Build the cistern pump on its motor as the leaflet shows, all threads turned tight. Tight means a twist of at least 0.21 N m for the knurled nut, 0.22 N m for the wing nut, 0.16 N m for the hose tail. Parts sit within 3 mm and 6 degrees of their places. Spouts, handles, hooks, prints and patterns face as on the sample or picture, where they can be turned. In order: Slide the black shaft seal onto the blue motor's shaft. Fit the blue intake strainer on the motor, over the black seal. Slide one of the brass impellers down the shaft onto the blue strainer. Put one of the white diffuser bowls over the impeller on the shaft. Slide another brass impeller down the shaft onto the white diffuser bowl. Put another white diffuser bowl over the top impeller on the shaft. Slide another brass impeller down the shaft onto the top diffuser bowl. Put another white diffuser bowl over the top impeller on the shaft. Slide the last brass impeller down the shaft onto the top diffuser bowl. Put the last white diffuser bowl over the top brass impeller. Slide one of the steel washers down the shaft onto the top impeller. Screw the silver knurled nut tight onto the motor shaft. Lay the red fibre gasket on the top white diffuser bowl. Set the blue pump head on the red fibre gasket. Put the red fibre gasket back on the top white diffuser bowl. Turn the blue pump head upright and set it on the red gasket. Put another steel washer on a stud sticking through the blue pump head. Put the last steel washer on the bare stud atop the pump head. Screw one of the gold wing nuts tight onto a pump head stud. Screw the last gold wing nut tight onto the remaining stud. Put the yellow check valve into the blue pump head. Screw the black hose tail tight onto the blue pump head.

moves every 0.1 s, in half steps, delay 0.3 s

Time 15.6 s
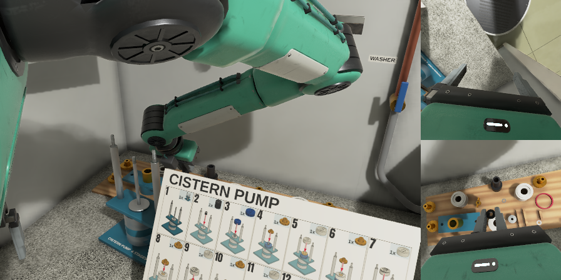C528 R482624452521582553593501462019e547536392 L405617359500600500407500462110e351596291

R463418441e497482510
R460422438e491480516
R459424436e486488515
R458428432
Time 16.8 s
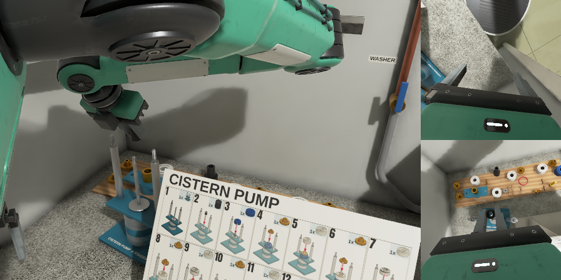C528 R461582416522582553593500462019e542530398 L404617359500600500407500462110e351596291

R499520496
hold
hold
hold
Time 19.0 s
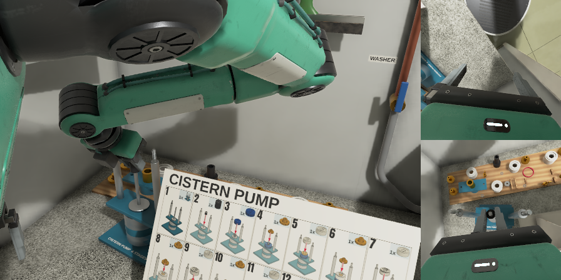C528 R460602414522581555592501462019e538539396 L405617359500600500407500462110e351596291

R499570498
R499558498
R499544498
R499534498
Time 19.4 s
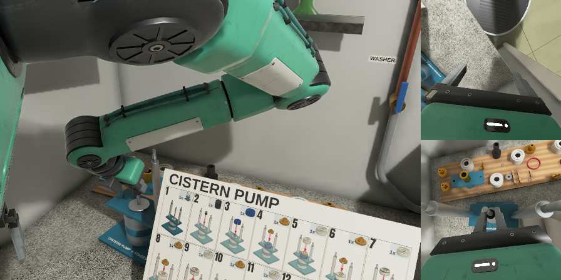C528 R460616414522581554592501462019e536544395 L404617359500600500407500462110e351596291

R499526498
R499524498
hold
hold
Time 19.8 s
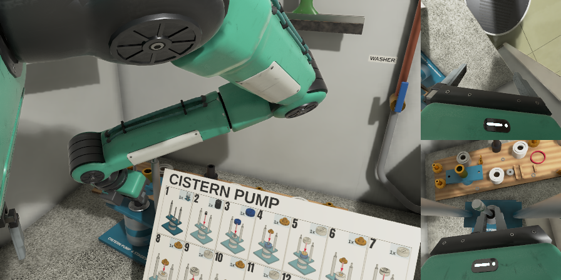C528 R460623414521581554592501462019e535547394 L405617359500600500407500462110e351596291

hold
hold
R499526498
R499530498
hold
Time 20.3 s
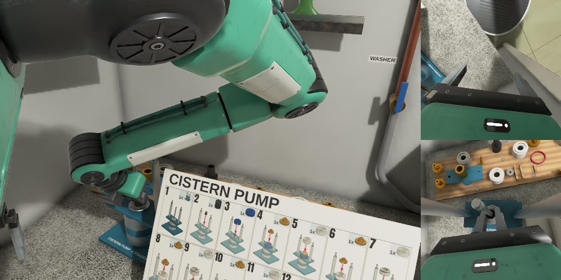C528 R460623414521581555592501462019e534547394 L405617359500600500407500462110e351596291

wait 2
R499516498
R499504498496500501514
R499500498
hold
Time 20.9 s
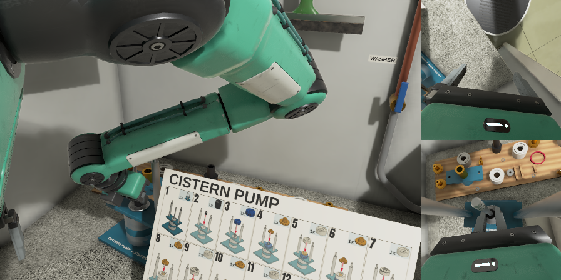C528 R460623414522581555592501462019e534547394 L405617359500600500407500462110e351596291

hold
R500494494
R499486496
R500470500
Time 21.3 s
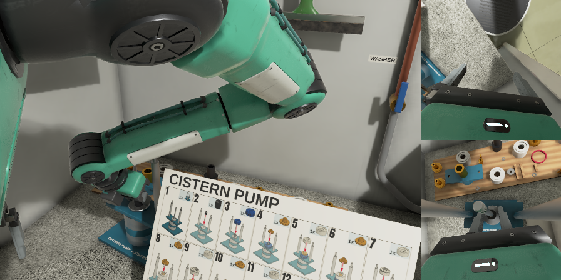C528 R459623415521582554592501462033e535547394 L404617360500600500407500462110e351597291

R498444501
R497422499
R497406497
R499400498e510456516
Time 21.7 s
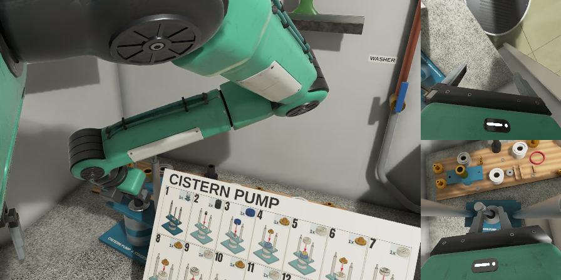C528 R460620414521582554592501462033e536546394 L405617359500600500407500462110e351597291

R499410498
R503428501
R513454506500502500500
R528474514500506500500
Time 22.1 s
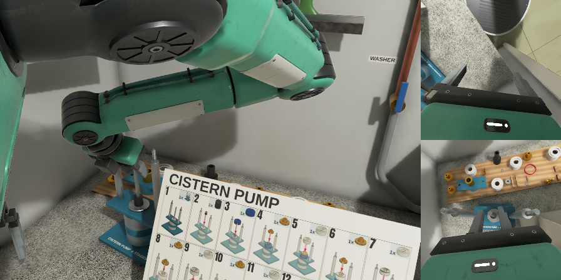C528 R460602414521582554593501462033e538539397 L405617359500600500407500462110e351596291

R551484527500510500500
R572490537500512500540
R588494542500514500500
R596496541502516499500
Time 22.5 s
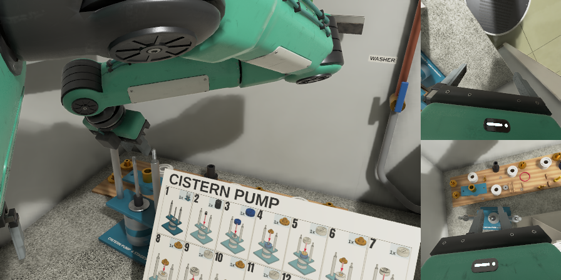C528 R464590417522582553591501460033e545531395 L404617359500600500407500462110e351596291

R601504535502518499500
R601514525500518500500
R602526514500516500500
R601534504502516499500
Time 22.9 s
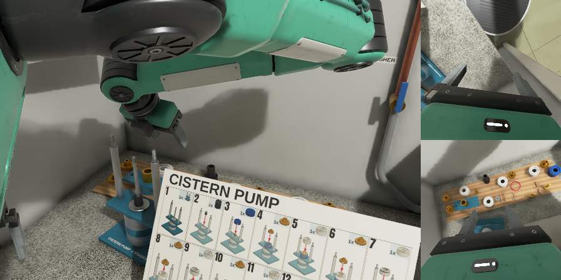C528 R480590425527582551587501451073e556525389 L405617359500600500407500462110e351596291

R599540498501516497500
R597542494499516498500
R597542492500516500500
R597542492500516500500
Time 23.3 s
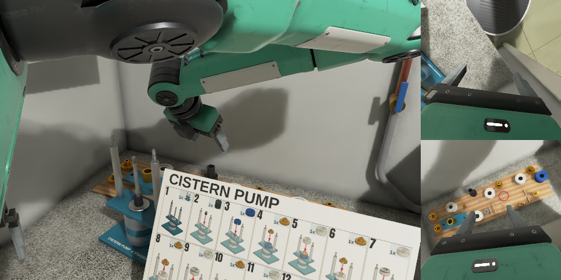C528 R505596429534582546579502439073e569517375 L405617359500600500407500462110e351596291

R599542492500516500500
R597542492502516499500
R597542492502516499500
R597544492500516500500
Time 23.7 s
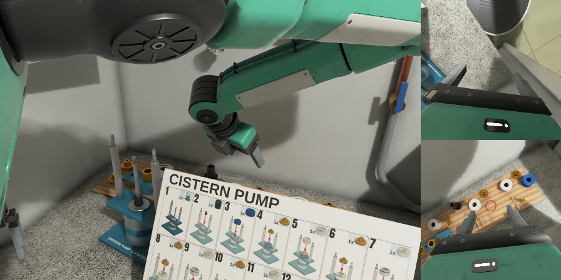C528 R523605429539582542573501431073e574514369 L405617359500600500407500462110e351596291

R597542492500516500500
R597542492500516500500
R597542492500516500500
R594542491502516499500
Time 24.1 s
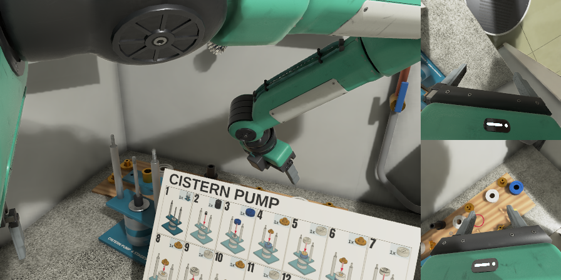C528 R544615428544582537564501423073e577510364 L405617359500600500407500462110e351596291

R588542491502514499500
R578542492500512500500
R558548495500510500500
R537550496500506500500
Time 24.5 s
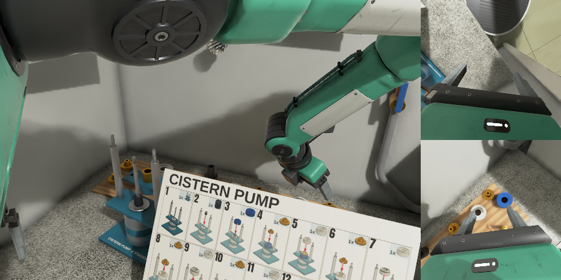C528 R567626426548582532553502415073e578510362 L405617359500600500407500462110e351596291

R516544497e484528522
R505530496
R497512499
R498502494500502500500
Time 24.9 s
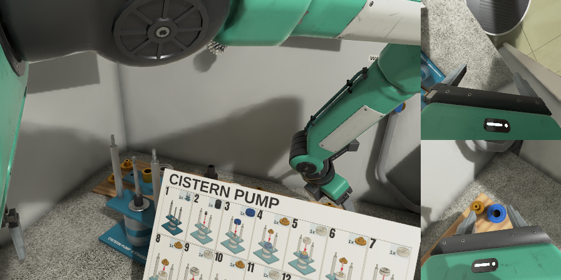C528 R578636426550582528548501412073e577514364 L405617359500600500407500462110e351596291

R499498496
hold
R499498498
R499504492
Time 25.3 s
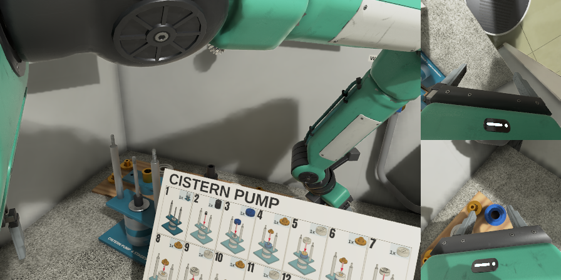C528 R579640426550582528547501412073e575516366 L404617359500600500407500462110e351596291

R501514485
R502526487
R499534492
R499530496498498501500
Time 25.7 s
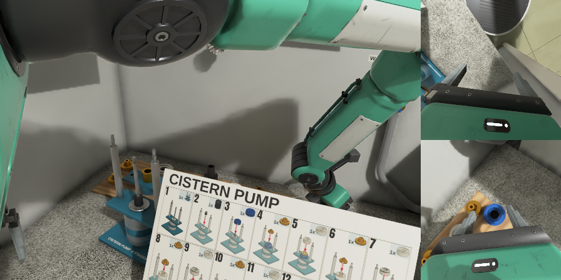C528 R579641425550582528547501412073e575517366 L405617359500600500407500462110e351596291

R499520498
R499508498500500500500
hold
hold
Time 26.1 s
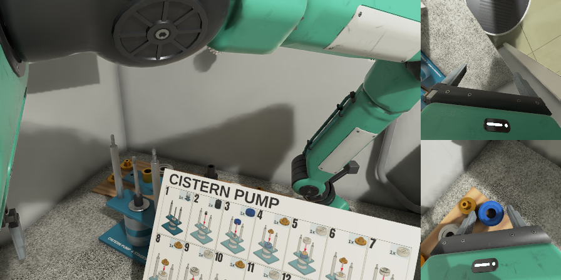C528 R579648424549583527548501412073e573521368 L405617359500600500407500462110e351596291

R497496497500500500460
R499496498500500500460
R499496498500500500460
R499498498502500499490
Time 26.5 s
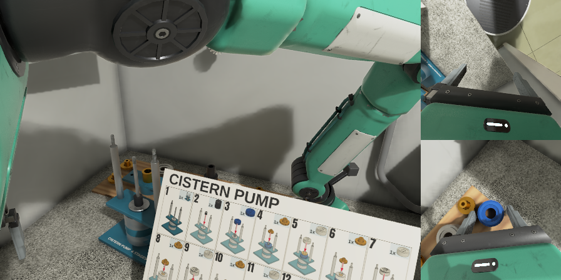C528 R579649424550582527547501412072e573522368 L405617359500600500407500462110e351596291

R499496498502500499490
R499484498500500500490
R497468499
R493448498
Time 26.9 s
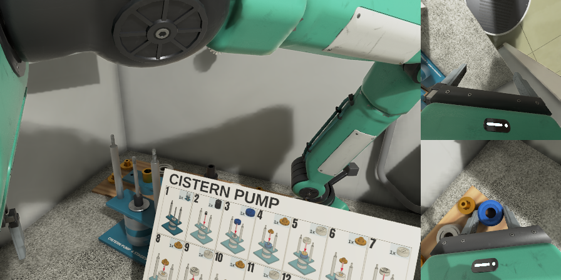C528 R579649424550582528547501412056e573522368 L405617359500600500407500462110e351596291

R485436499
R467436503
R446444504
R424450507
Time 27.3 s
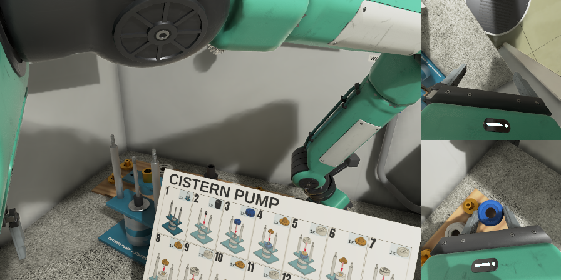C528 R578641424550582528547501412056e575518366 L405617359500600500407500462110e351596291

R408450510
R400450511
R400452509
R400452509
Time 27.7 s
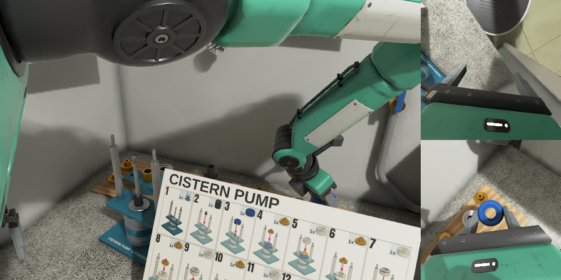C528 R565630425550582528548501412056e577513364 L405617359500600500407500462110e351596291

R398452510
R399452507e476514536
R398450505501498502500
R399450501501494502500
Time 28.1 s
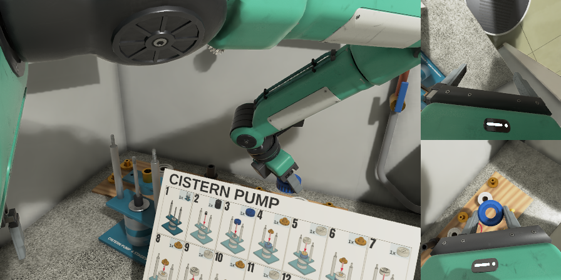C528 R544619428550582528548501412056e575515368 L404617359500600500407500462110e351596291

R399452494500490500500
R397450489499488498500
R397450484499486498500
R400452479500482500500
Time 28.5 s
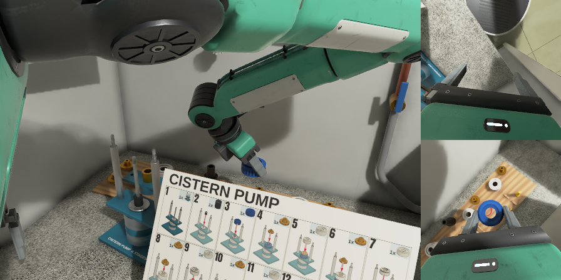C528 R523609429548583530550502414056e570518375 L404617359500600500407500462110e351596291

R401452475500478500500
R402450472500476500500
R401450470500476500500e450514545
R401450470500476500500
